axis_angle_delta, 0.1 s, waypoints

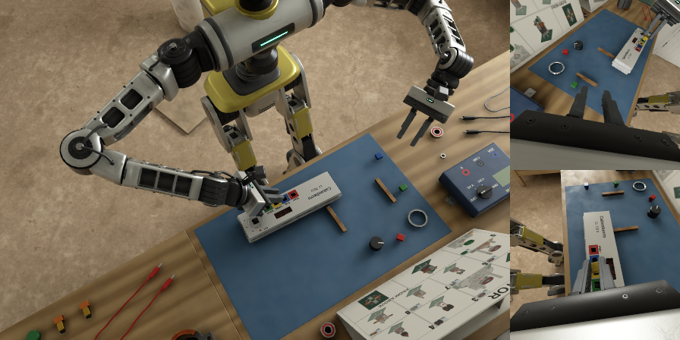R 360 -161 937, 13 68 -72, 99 -1 16, 15. L 424 198 982, 26 -72 -64, -94 -34 0, 27. Base. Camera 767 -363 1958, -43 17 -89, 51 86 -9

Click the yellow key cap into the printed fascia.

right position: 0.0 -0.4 -1.0; rotation: -0.52 -0.25 -0.82 2.4; gripper: 0.0
left position: 0.1 0.0 0.0; rotation: 0.57 -0.12 -0.81 0.9
base: 0.0 0.0 0.0
